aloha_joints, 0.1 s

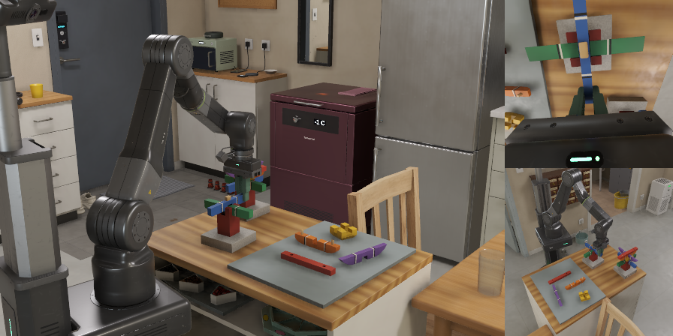R joints -28 40 81 0 58 12, 553 184 126, 0 0 -100, -27 96 0, 13. Torso joints 460. Base. Camera -535 -1278 770, 58 76 -29, 79 -61 -1
[-0.481, 0.701, 1.418, 0.001, 1.019, 0.211, 0.12, 0.460, 0.000, 0.000, 0.000]

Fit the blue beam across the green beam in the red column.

[-0.481, 0.710, 1.423, 0.000, 1.006, 0.210, 0.00, 0.460, 0.000, 0.000, 0.000]
